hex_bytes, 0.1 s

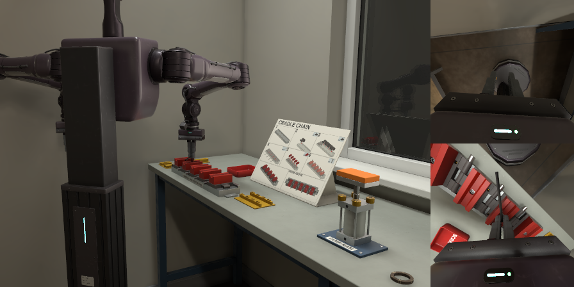R -106 369 1789, 0 100 0, -96 0 27, 4. L -635 330 1752, 0 100 0, 95 0 31, 26. Base. Camera 471, 0 17 98, 100 0 0

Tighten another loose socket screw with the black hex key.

8027FB8047ED80F57DFEE800800800800800800C46800800800
